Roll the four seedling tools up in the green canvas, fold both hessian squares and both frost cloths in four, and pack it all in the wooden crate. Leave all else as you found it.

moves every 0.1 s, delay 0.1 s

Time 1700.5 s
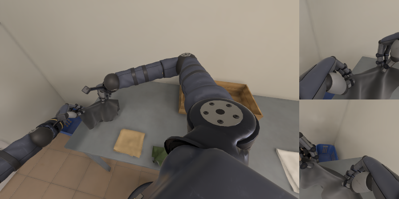C548 R436621365480598494442493581001t520536626i522553626m504551626r487547621l472549609e539564362 L411624347538575555553531421000t519457623i522441626m504443625r487448621l473446609e389573226 E450548

R508500506
R508500506501499499500
R508501506502499498500
R508501506502499498500
R508500506502499498500
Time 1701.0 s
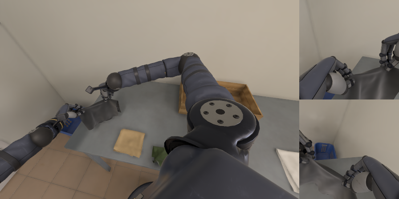C548 R438621367482598496441492580000t520537626i521553626m504550626r487547621l472549609e541563362 L411624347538575555553531421000t519457623i521441626m504443625r487448621l473446609e389573226 E450548

R509501507
R509501507502500498500
R509501507 L494500498
R507500506501499499500
R508501506501499498500
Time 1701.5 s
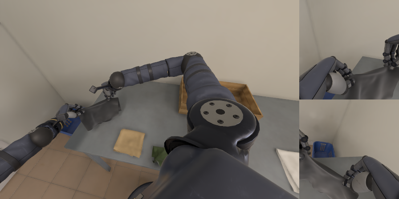C548 R442622369484599498439492579000t519538626i522553626m504549626r487547621l472549609e544563362 L411624346538575555553531421000t519457623i522441626m504444625r487448621l473446609e389573226 E450548

R508501506502499498500
R507501506
R505501504501500499500
R505500503
R504500502501500499500
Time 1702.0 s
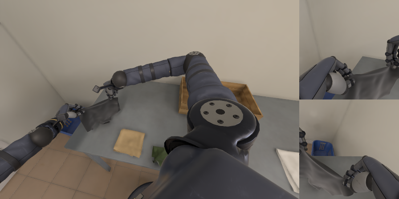C548 R445622371486599500438491578000t518539625i522554626m504548625r487547621l472549609e547562361 L411624347537575555553531421000t519457623i522441626m504444624r487448621l473446609e389573226 E450548

hold
hold
hold
hold
hold
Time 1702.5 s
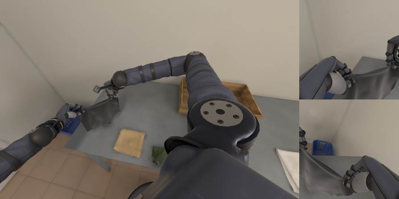C548 R445622372486599500437491577000t518539625i522554626m504548625r487547621l472549609e547562361 L411624347538575555553531421000t519457623i522441626m504444624r487448621l473446609e389573226 E450548

hold
hold
hold
hold
hold
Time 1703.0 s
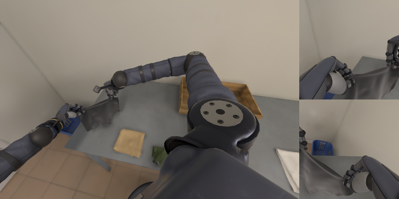C548 R445622372486599500437491577000t518539625i522554626m504548625r487547621l472549609e547562361 L411624347538575555553531421000t519457623i522441626m504444624r487448621l473446609e389573226 E450548

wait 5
Rt497510497i499493498m500498499
Rt498517494i499489496m501496498 Lt498485493
Rt499523490i498485494m501494497 L496499499500499501500m500504498
R500500501502497500500 L498497499497501506500i499513495
R499499499503493500500 L499495500493502512500t498485494
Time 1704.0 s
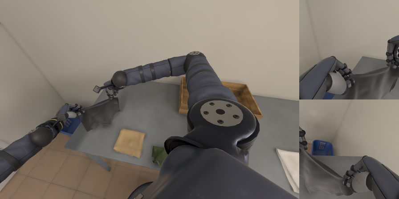C548 R445622372486599500437491577000t518540625i521554627m504547625r487547621l472549609e547562361 L411624347536576554553531421000t519457623i522441626m504444624r487448621l473446609e389571227 E450548

R500499499504491500500 L500493501491503515500t498486494e500457519
R500499499504492501500e504496500 L500494501492503515500e504459521
R500499499502495501500 L499496500495501509500e503475511
R500499499501498500500 L499498499498500503500
hold
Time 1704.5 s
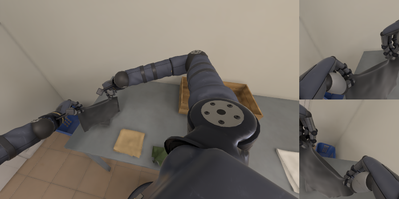C548 R444621371485599504428486568000t518540625i520554627m504547625r487547621l472549609e548561361 L411622347521588543543532415000t519457623i522441626m504443624r487448621l473446609e389556234 E450548

hold
hold
hold
hold
hold
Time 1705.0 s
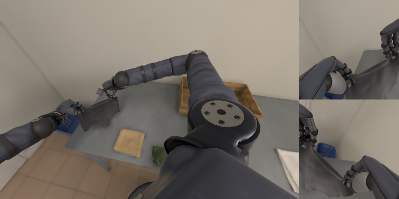C548 R444621371485599504428486568000t518540625i520554627m504547625r487547621l472549609e548561361 L411622346521588543543531415000t519457623i522441626m504443624r487448621l473446609e390556234 E450548

hold
hold
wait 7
R501500501499501501500 L500495500499500501500
R501499501497501502500 L500491500498499501500
R501498501494501503500 L501486501498498502500
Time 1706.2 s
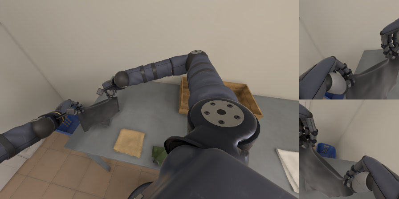C548 R444621371484599503428486568000t518540625i520554627m504547625r487547621l472549609e549561361 L411621347520589542543531415000t519457623i522441626m504443624r487448621l473446609e390553235 E450548

R501498501493501505500 L502483501497497503500
R500499500492501506500 L503482501496496505500
R500500500491501507500 L503482501495496506500
R499501499490501509500 L502482501495497506500e506480506
R498502499490501510500 L501481501495496506500e506484506
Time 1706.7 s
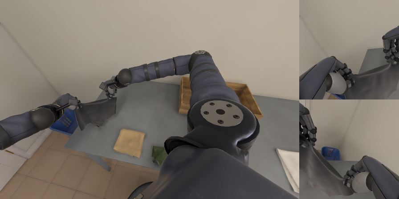C548 R443621370474596489431489571000t518540625i520554627m504547625r487547621l472549609e553561360 L411612347510593537546528416000t519457623i522441626m504443624r487448621l473446609e393541239 E450548

R496505497489502511500 L502482500495495508500e508484508
R494508495489502512500 L502482500495496509500e508487508
R492510494489502513500 L502484500494496509500
R491511493489502513500 L502485501495496509500
R490511492489502513500 L501487501496496509500
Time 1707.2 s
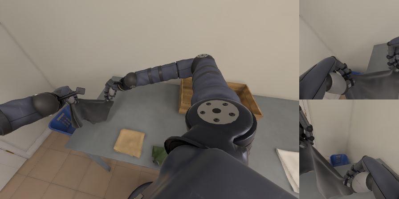C548 R440624368455585473435490575000t518540625i520554627m504547625r487547621l472549609e555565359 L412604347495596528548527417000t519457623i522441626m504443624r487448621l473446609e397535243 E450548

R490511491490502512500 L501490501496496508500
R490510492490501511500t500522491 L501491500496497507500
R489510492491500511500 L501492500496498506500
R488509491492500511500 L501492500497498506500
R489509491492500510500 L500494500497498506500e506499506
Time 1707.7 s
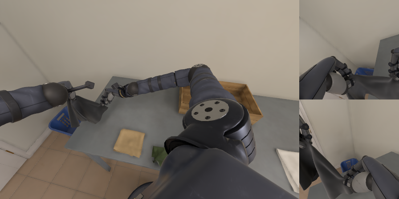C548 R433628363437566459439491578000t518541625i520554627m504547625r487547621l472549609e554575357 L412598347479596520549528417000t519457623i522441626m504443624r487448621l473446609e403529248 E450548

R489509492492499510500 L500494501497498505500e504502505
R489509491493498509500 L500495500497499504500e503502504
R489508491495498508500 L501496500498499503500e501504502
R489507493496499507500 L501497500499499502500e500505502
R492506494497499505500 Le499505501
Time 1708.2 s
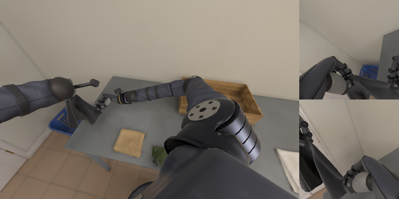C548 R426632358428547449439490578000t518541625i520555627m504547625r487547621l472549609e550586353 L412596347470594514549527417000t519457623i522442626m504443624r487448621l473446609e405529251 E450548

R494504495498499503500 L499498500500500501500e498506500
R497502497499499501500 L500499500500500501500e498504499
R499501499
hold
hold
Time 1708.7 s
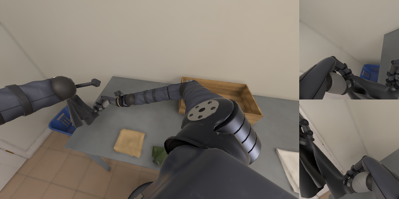C548 R424633356426540446438490578000t518541625i520555627m504547625r487547621l472549609e548590352 L412596347469594513549528417000t519457623i522442626m504443624r487448621l473446609e405532251 E450548

hold
hold
hold
hold
hold
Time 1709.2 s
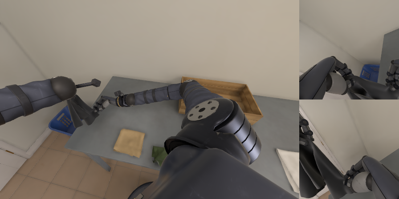C548 R424633356426540446438490578000t518541625i520555627m504547625r487547621l472549609e548590352 L412596347468594513549528417000t519457623i522442626m504443624r487448621l473446609e405532251 E450548

hold
hold
hold
hold
hold
